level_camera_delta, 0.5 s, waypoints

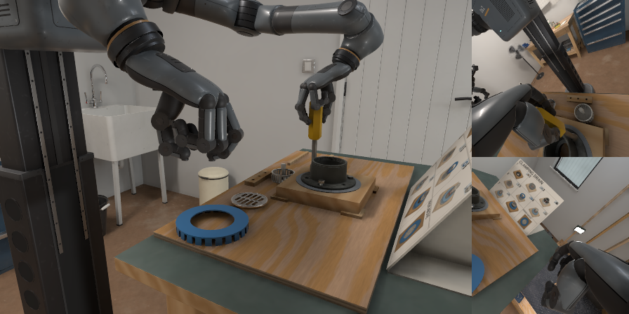R -48 115 389, 0 100 0, 96 -1 -27, 9, tips 17 29 107, 25 64 109, 6 44 75, -13 40 67. L 196 125 805, 0 100 1, 97 0 24, 24, tips 16 -27 123, 25 -64 124, 6 -70 125, -14 -43 56. Base. Camera 319, 0 27 96, 100 0 0

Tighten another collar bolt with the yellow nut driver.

R500500501500500500501t500500500i500500500m500500500r500500500 L497502498499406500510t501505500i500493501m500498500r500503509 B500500500
